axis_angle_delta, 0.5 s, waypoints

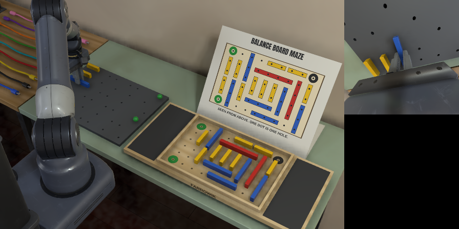R 476 351 32, 0 -1 -100, -100 1 0, 11. Base. Camera -458 -754 1130, 60 42 -68, 56 -83 -2

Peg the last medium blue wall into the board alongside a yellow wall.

position: -0.2 -1.1 4.3; rotation: 0.00 0.00 1.00 3.3; gripper: 0.0
base: 0.0 0.0 0.0
